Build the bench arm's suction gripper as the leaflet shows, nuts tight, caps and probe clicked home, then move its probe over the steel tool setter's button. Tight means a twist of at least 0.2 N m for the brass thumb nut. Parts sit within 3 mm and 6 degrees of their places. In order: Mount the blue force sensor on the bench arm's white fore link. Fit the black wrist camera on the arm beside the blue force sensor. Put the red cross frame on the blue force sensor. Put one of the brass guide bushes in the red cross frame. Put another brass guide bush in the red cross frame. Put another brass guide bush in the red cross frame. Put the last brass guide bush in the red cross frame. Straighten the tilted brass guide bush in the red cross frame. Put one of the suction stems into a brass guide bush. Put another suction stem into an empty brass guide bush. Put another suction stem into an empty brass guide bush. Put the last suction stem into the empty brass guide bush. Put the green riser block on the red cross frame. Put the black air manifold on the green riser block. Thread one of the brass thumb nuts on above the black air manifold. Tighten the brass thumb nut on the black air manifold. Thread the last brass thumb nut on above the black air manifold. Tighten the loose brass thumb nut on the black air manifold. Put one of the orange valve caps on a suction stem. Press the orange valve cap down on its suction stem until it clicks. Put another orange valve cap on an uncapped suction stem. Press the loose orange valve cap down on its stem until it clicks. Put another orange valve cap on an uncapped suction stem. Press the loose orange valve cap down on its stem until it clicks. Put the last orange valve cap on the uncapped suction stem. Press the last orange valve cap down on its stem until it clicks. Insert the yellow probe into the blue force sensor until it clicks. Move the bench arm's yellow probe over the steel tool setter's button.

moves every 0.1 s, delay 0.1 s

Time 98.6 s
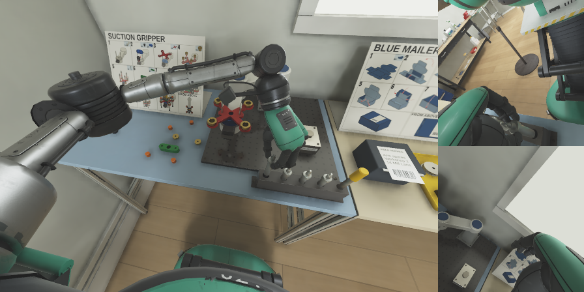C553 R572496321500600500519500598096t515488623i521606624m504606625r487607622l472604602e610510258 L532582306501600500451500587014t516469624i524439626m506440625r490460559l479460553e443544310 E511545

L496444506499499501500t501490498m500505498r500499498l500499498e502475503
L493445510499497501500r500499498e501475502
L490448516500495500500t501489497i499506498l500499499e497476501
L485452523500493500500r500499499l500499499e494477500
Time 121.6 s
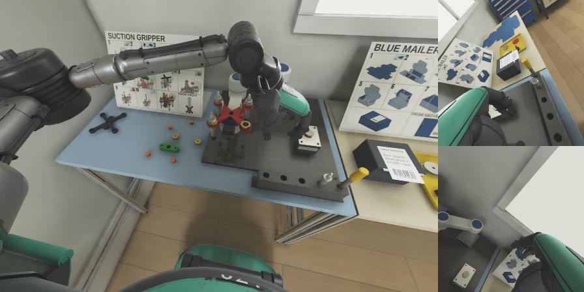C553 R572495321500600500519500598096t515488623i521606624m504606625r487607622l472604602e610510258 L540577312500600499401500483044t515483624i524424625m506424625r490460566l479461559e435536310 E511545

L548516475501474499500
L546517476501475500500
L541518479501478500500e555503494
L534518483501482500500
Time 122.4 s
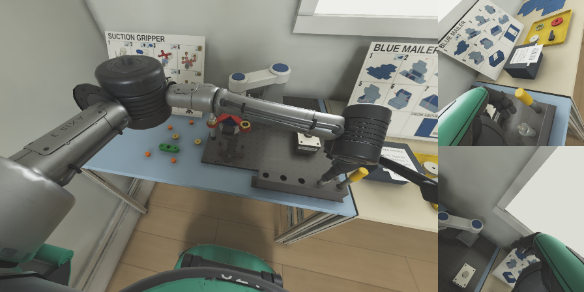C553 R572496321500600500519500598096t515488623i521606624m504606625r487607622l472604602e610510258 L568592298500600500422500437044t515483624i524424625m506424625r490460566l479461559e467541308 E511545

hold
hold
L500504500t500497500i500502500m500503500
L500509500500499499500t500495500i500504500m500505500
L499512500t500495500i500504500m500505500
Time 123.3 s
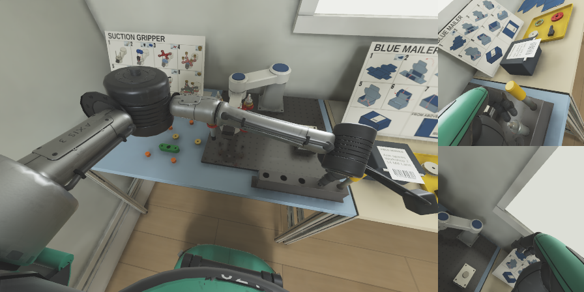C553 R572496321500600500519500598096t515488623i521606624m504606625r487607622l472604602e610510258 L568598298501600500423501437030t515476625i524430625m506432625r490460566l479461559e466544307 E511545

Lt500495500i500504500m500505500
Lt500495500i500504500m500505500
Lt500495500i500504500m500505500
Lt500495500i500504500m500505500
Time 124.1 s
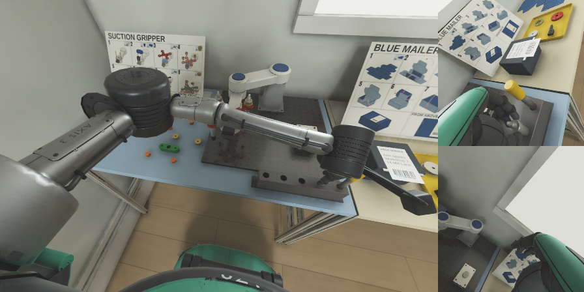C553 R572496321500600500519500598096t515488623i521606624m504606625r487607622l472604602e610510258 L568598299501600501423501437015t515470625i524438626m506440625r490460566l479461559e466544307 E511545

Lt501487497i499503499m500505499r500500497l501500497
L500498499t501491498m500504499
L500490499r500500497l501499497
L500478500m500505498r500500497l500500497e502487501
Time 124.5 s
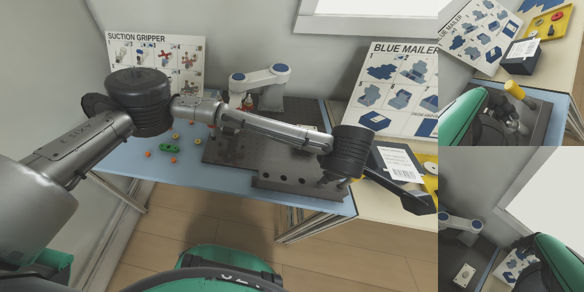C553 R572496321500600500519500598096t515488623i521606624m504606625r487607622l472604602e610510258 L568598298501600500423501437013t516467624i524437626m506440626r490460563l479461557e466544307 E511545

L499464501t500492498e500480502
L496455502r500500497l500500498e497477503
L484456510
L470463519r500499498l500499498
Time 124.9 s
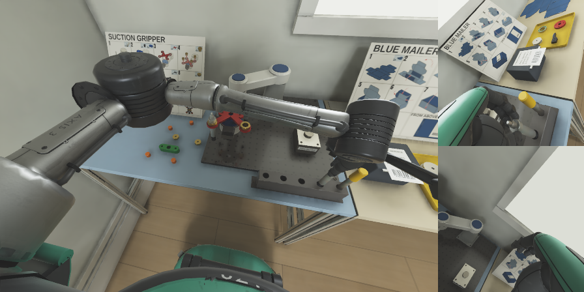C553 R572496321500600500519500598096t515488623i521606624m504606625r487607622l472604602e610510258 L568585299501600501423501437013t516467625i524437626m506441626r490460560l479461554e466537308 E511545

L460469525t500491497i499505498r500499498
L457472527t500489497l500499498
L457474527500500501500t501488496m499506497r499499498
L457475527l500499499e456489499
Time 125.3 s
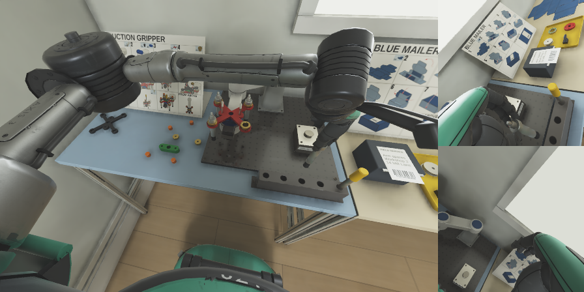C553 R572496321500600500519500598096t515488623i521606624m504606625r487607622l472604602e610510258 L551569309502600501423502437013t515467624i524437625m506441626r491459557l479459552e445532311 E511545

L457475527r499499499l500499499e456488496
L457474528
L458475527
L459477526t500490497i499507498m500505498r500499499
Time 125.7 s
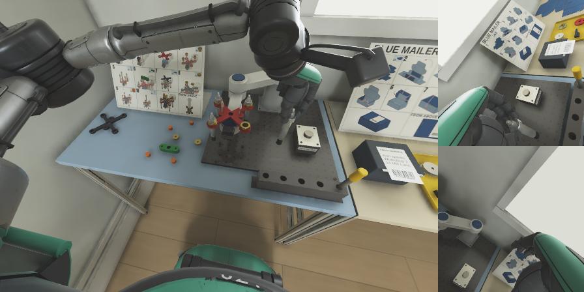C553 R572496321500600500519500598096t515488623i521606624m504606625r487607622l472604602e610510258 L535560319501600501423502437012t516466624i524437625m506441625r490458556l478458551e431529310 E511545

L463481523
L469488520
L479500513t500492498i499506499m500504499r500499500
L488509507t500493498i499505499m501503499
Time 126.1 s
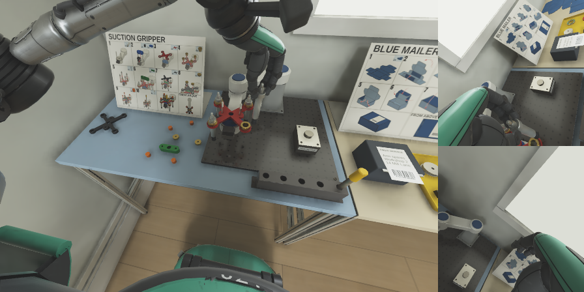C553 R572496321500600500519500598096t515488623i521606624m504606625r487607622l472604602e610510258 L518553330501600501423501437012t515467624i524437625m506441625r490457556l478458551e416529305 E511545

L495508503
L499503501
Ll500500501
hold
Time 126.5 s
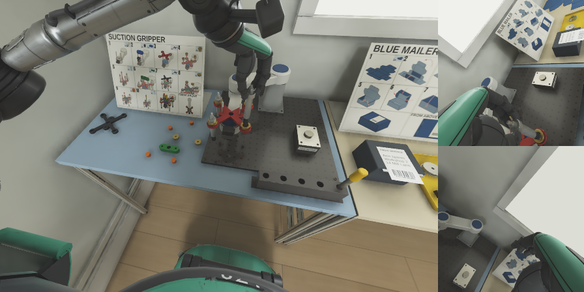C553 R572496321500600500519500598096t515488623i521606624m504606625r487607622l472604602e610510258 L516555331501600501423501437013t515467624i524437625m507441625r490457556l478458551e415530305 E511545

hold
L499502500501500499500
L499505501501500498500
L499507501501500498500
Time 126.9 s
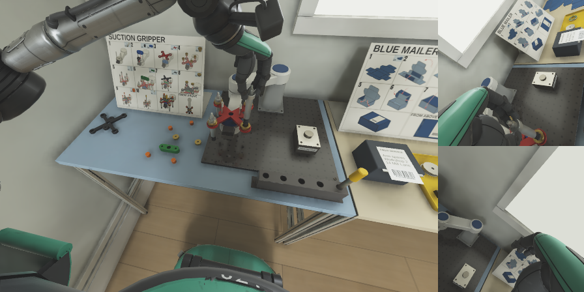C553 R572496321500600500519500598096t515488623i521606624m504606625r487607622l472604602e610510258 L516556331502600502423502437013t515467624i524437625m507441625r490457556l478458551e414531304 E511545

L499508501l501500500
L500509500t500491497
L500511499i499505498m499504498
L500514499
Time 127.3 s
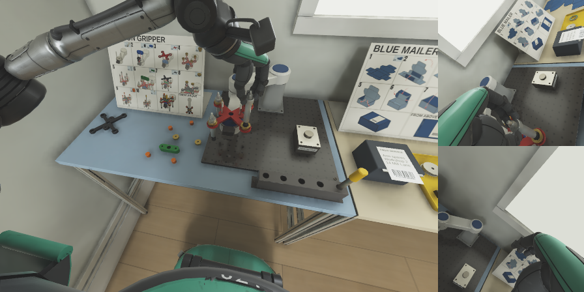C553 R572496321500600500519500598096t515488623i521606624m504606625r487607622l472604602e610510258 L516560332503600502423504437013t515467624i524437625m506441625r490457556l478458551e413533304 E511545

L500518500e497505499
L500523500e495506498
L500525500
L500525500
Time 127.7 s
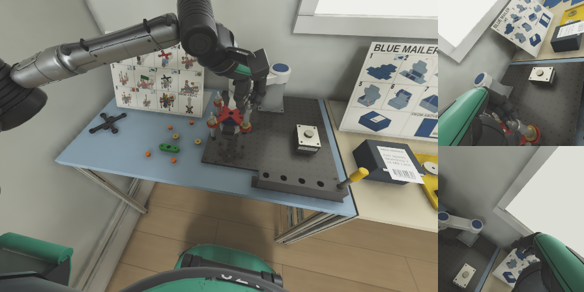C553 R572496321500600500519500598096t515488623i521606624m504606625r487607622l472604602e610510258 L516569332503600502423504437013t515467624i524437625m506441625r490457556l478458551e412536303 E511545

L500524499
L500518499
L499511500t501493498m500503499
L499506500
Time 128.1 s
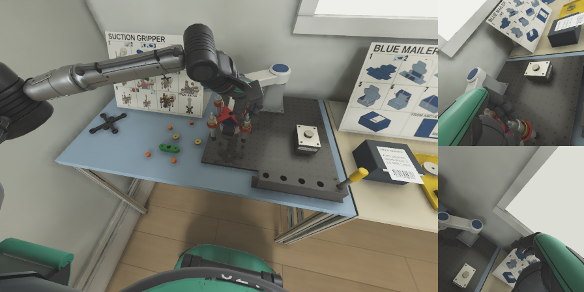C553 R572496321500600500519500598096t515488623i521606624m504606625r487607622l472604602e610510258 L515578332503600502423503437013t515467624i524438625m506441625r490457556l478458551e411539302 E511545

hold
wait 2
Lt500496499i500502499m500501499
L500500500t500499500i500500501m500501500
L500499500t500501500i500499500m500499500
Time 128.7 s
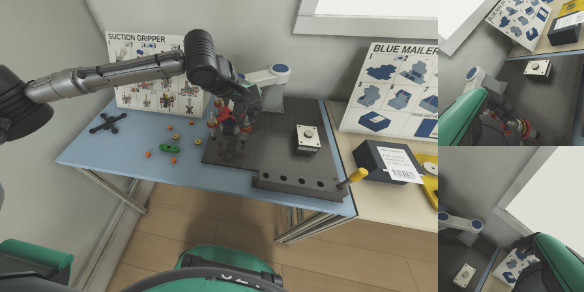C553 R572496321500600500519500598096t515488623i521606624m504606625r487607622l472604602e610510258 L515578332503600502423504437014t515468624i524437625m506441625r490457556l478458551e411540302 E511545

L500497500t500502500i500498500m500498500
L500489500t500502500m500497500
L499480500t500503500i500497500m500497500
L492470501500498500500t500508500i500492500m500489500r500502503l501502502
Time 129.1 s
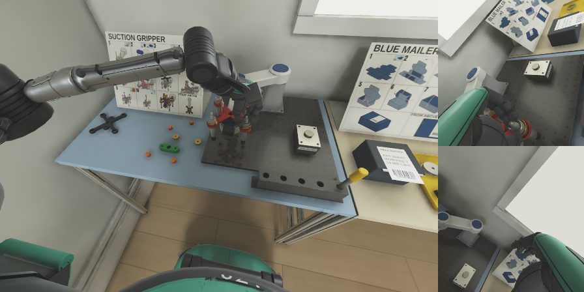C553 R572496321500600500519500598096t515488623i521606624m504606625r487607622l472604602e610510258 L515575332503600502423504437018t515470624i524435625m506439625r490457556l478458551e411538303 E511545

L481466502500495501500t500513500i500486500m500485500r500501503l500501503
L465476504500490502500t500512500i500489500m500486500r500502506l501502506
L453491506500486502500r500501504l500501505e469491480
L447501507500484503500l500500503e465494475
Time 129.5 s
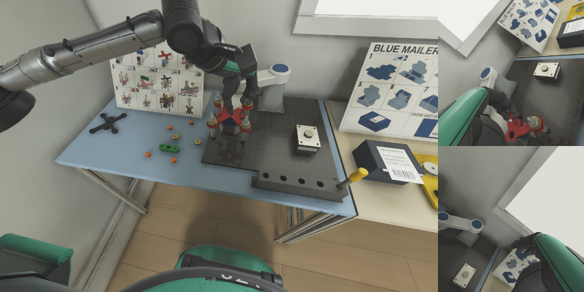C553 R572496321500600500519500598096t515488623i521606624m504606625r487607622l472604602e610510258 L505564333501600503430503429044t515482624i524422625m506424625r490459561l479460556e402533298 E511545

L446506507500484503500r500500502l500500502
L447508507500484503500m501500500r500500502
L448510507500484503500r500500502
L449514507500485503500r500500502l501500501
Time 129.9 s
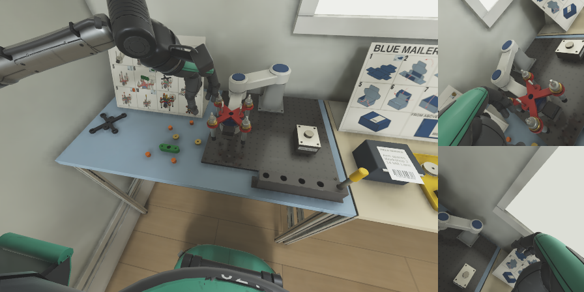C553 R572496321500600500519500598096t515488623i521606624m504606625r487607622l472604602e610510258 L482567336497600503448501414048t515484624i524422625m506422625r490459564l478461558e389533285 E511545

L451519506501486503500
L455527506501487503500
L460534505501488503500r500501501
L467541504501490502500
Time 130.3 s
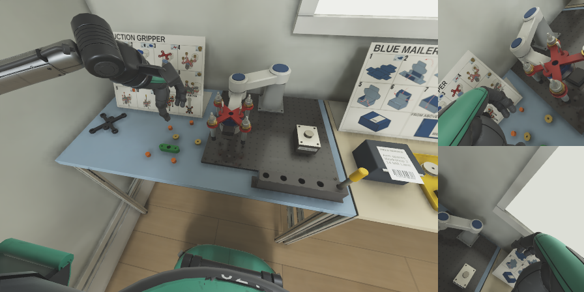C553 R572496321500600500519500598096t515488623i521606624m504606625r487607622l472604602e610510258 L462576339493600503467501406048t515484624i524422625m507422625r490459565l479461559e381535273 E511545

L474546503501492501500
L481549502500494501500
L487549501500496501500
L493544501
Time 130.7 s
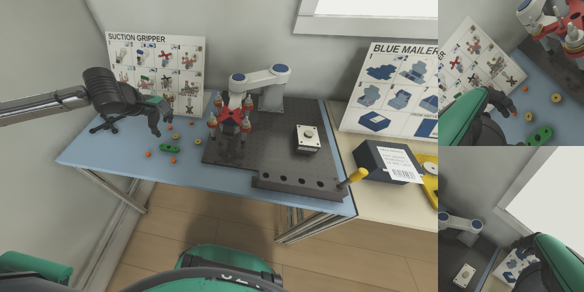C553 R572496321500600500519500598096t515488623i521606624m504606625r487607622l472604602e610510258 L451596340491600503477500403048t515484624i524422625m507422625r490460566l479461559e379538268 E511545

L496538500501499501500
L499529500
L499522500e503503505
L500512500
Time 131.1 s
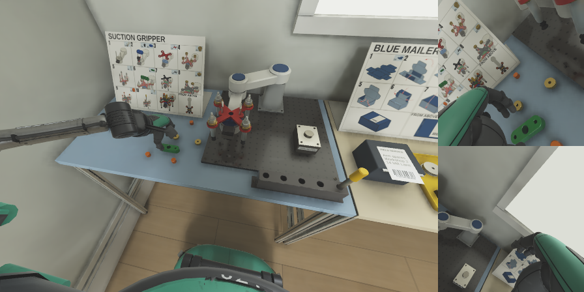C553 R572496321500600500519500598096t515488623i521606624m504606625r487607622l472604602e610510258 L450611340490599503478501402048t515484624i524422625m507422625r490460566l479461559e380541270 E511545

hold
hold
L500500499
Lt500497500i500503500m500503500
L500505500500499499500t500495500i500505500m500505500
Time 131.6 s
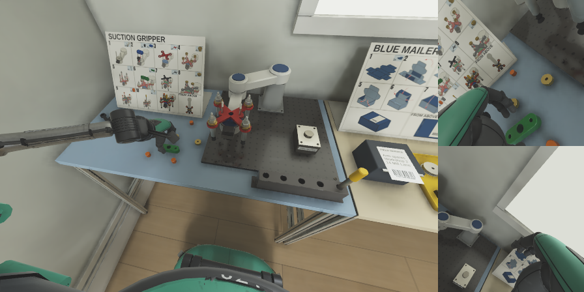C553 R572496321500600500519500598096t515488623i521606624m504606625r487607622l472604602e610510258 L450613340490599503478501402047t515484624i524422625m507423625r490460566l479461559e380541270 E511545

L499509500t500495500
L499511499t500496500i500505500m500505500
L500510499t500496500i500505500m500505500
L500509500t500496500i500505500m500505500
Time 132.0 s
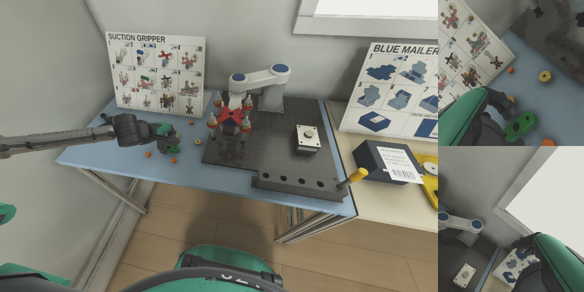C553 R572496321500600500519500598096t515488623i521606624m504606625r487607622l472604602e610510258 L450618340491600503479501402035t515479624i524429625m507429625r490460566l479461559e381542271 E511545

L500506500t500496500i500505500m500505500
L500502500t500496500i500505500m500505500
Lt500496500i500505500m500505500
Lt500496500i500505500m500505500
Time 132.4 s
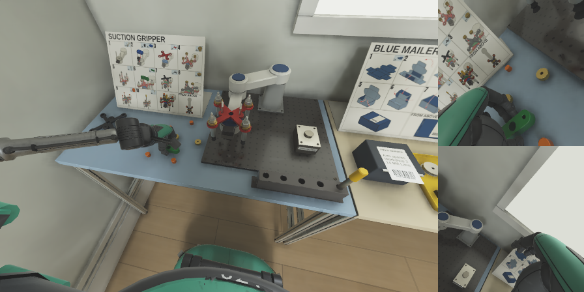C553 R572496321500600500519500598096t515488623i521606624m504606625r487607622l472604602e610510258 L450619340491600503479501402024t515474624i524435625m507435625r490460566l479461559e381542271 E511545

Lt500495500i500505500m500505500
Lt500499500i499501500m500501500
Lt500493498i499502499m499502498r500500499
Lt501488496i499504498m499505497r500500497l500500497
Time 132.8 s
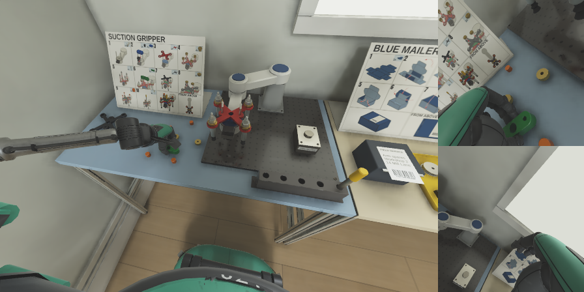C553 R572496321500600500519500598096t515488623i521606624m504606625r487607622l472604602e610510258 L450619340491599503479501402021t515473625i524437626m507437626r490460566l479461559e381542271 E511545

Lt501485496i499507498m499507497
L500498500r500500497
L500490500r500500497l501499498
L500479500l501499498
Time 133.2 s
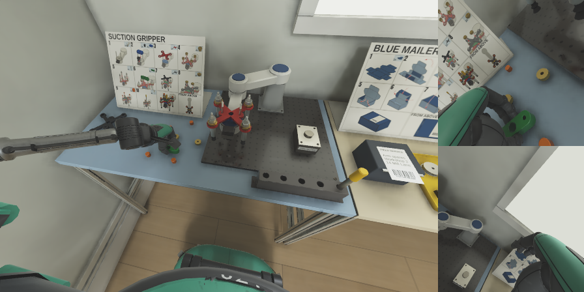C553 R572496321500600500519500598096t515488623i521606624m504606625r487607622l472604602e610510258 L450618340491600503479501402019t515472624i524437625m506437625r490460562l479460556e381542271 E511545

L502466500r500500497l501499498
L504457500r500500497l500500498
L507450501
L511448501r500499498l500500498
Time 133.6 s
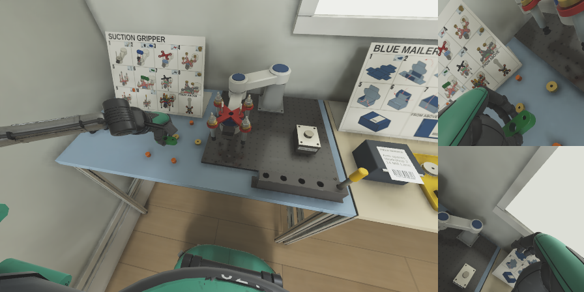C553 R572496321500600500519500598096t515488623i521606624m504606625r487607622l472604602e610510258 L451601340491600504479502402019t515472624i524437625m506438625r490460559l479460553e379538269 E511545

L517449502
L523451502499500500500
L529455503499499500500t500486496i499507498r500499499l500499499e515493528
L535460504
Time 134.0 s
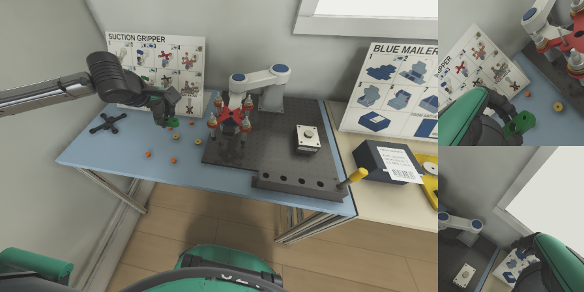C553 R572496321500600500519500598096t515488623i521606624m504606625r487607622l472604602e610510258 L460580341491600503480501402019t515472624i524437625m506437625r490459558l479459552e383536277 E511545

L542467504
L547473504r499499499l500499499
L550479504500499501500
L551483504
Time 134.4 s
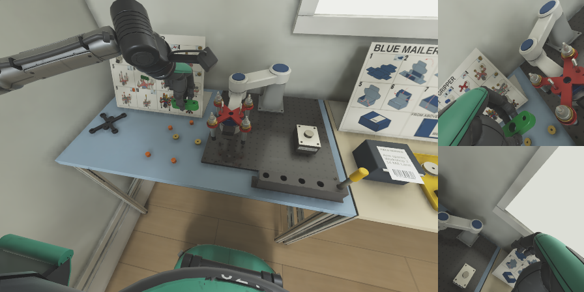C553 R572496321500600500519500598096t515488623i521606624m504606625r487607622l472604602e610510258 L479568343490600502481500402019t515471624i524437625m506437625r490458556l478458551e398534294 E511545

L551485504e545492532
L549487504e544491526
L543491504e540493520
L536497503e532497514
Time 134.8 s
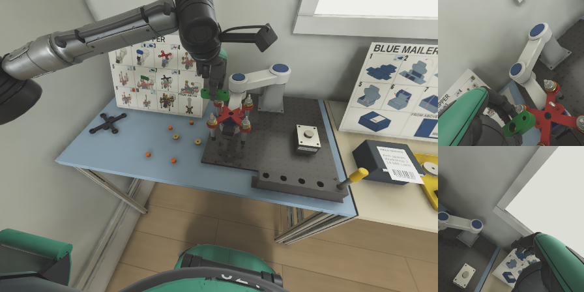C553 R572496321500600500519500598096t515488623i521606624m504606625r487607622l472604602e610510258 L500563345490599502481500402019t515471624i524437625m506437625r490458556l478458551e416531305 E511545

L523506502
L512511501501499499500
L503509500
hold
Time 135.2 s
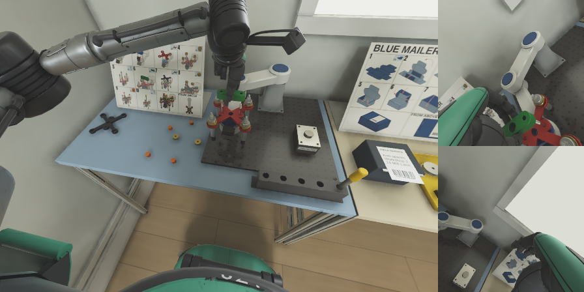C553 R572496321500600500519500598096t515488623i521606624m504606625r487607622l472604602e610510258 L506566345490600502482500402019t515471624i524437625m506437625r490458556l478458551e422532308 E511545

L500500500
hold
hold
L500503500
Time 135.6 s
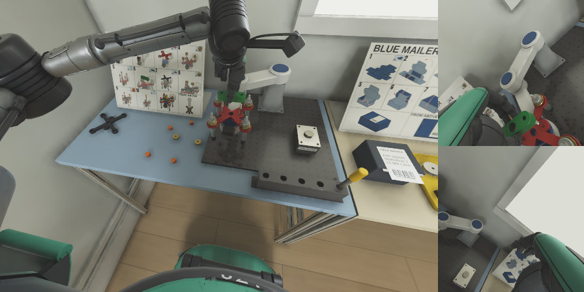C553 R572496321500600500519500598096t515488623i521606624m504606625r487607622l472604602e610510258 L507567345491600502482501402019t514471624i524437625m506437625r490458556l478458551e423532308 E511545

L501506500500501499500
L501507500
L500506500
L500506500
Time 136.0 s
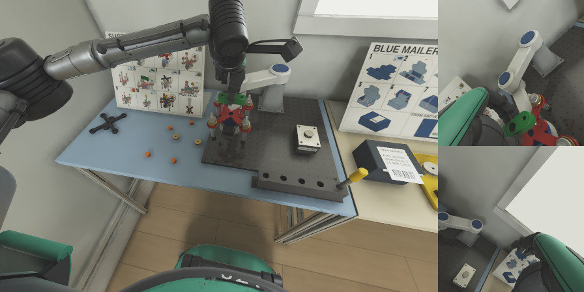C553 R572496321500600500519500598096t515488623i521606624m504606625r487607622l472604602e610510258 L507569346492600503481501402019t514471624i524437625m506437625r490458556l478458551e422534307 E511545

L500506500
L500507500
L500509500
L500511499
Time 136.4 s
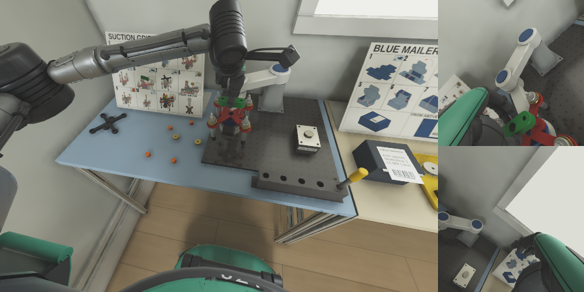C553 R572496321500600500519500598096t515488623i521606624m504606625r487607622l472604602e610510258 L507573346492600503481501402019t514471624i524437625m506437625r490458556l478458551e422535307 E511545

L500513499
L500513500
L500511500
L500508500
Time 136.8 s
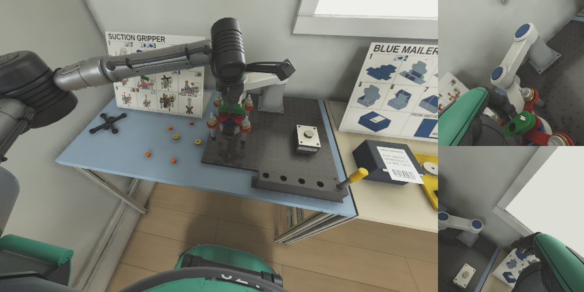C553 R572496321500600500519500598096t515488623i521606624m504606625r487607622l472604602e610510258 L507578346491600502481501402019t514471624i524437625m506437625r490458556l478458551e422538307 E511545

L500506500
hold
Lt502487497i499507498r500499499
hold
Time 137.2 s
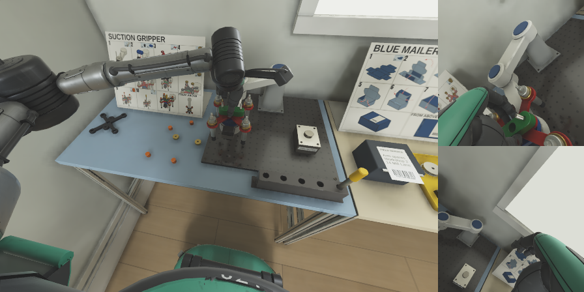C553 R572496321500600500519500598096t515488623i521606624m504606625r487607622l472604602e610510258 L507580346492600503481501402019t514472624i524437625m506437625r490458556l478458551e422538307 E511545

hold
L500500499t501493498i499504499m500503499
L500501499t500499500i500499500m500499500r500501500
L500500500t500501500
L500497500t500501500i500498500m500498500
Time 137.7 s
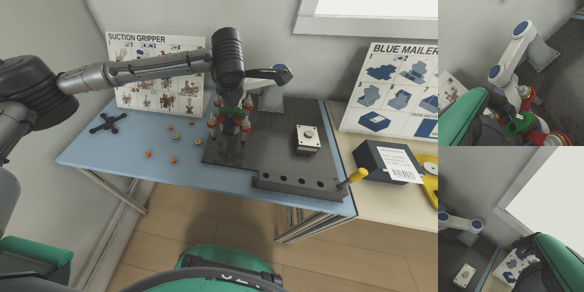C553 R572496321500600500519500598096t515488623i521606624m504606625r487607622l472604602e610510258 L507580346492600503481501402021t514473624i523437625m506436625r490458556l478458551e422539307 E511545

L500490500t500502500i500498500m500498500
L500483500t500502500i500497500m500497500e500490501
L500477500t500507500i500491500m500491500r500501504l500502503e501487501
L500476499t501506500r500501503l500501503
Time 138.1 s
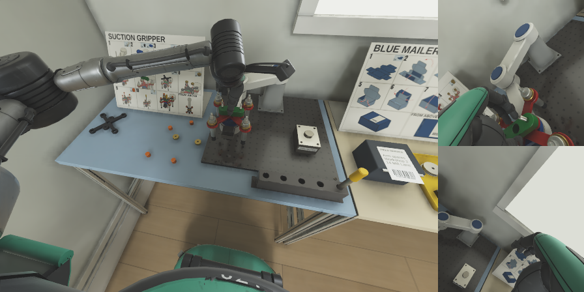C553 R572496321500600500519500598096t515488623i521606624m504606625r487607622l472604602e610510258 L507576346492600503481501402025t514475624i524434625m506434625r490458556l478458551e422536307 E511545

L500484499r500501507l501502506
Ll500501504
Lr500500503l500500503
Lr500500502l500500502
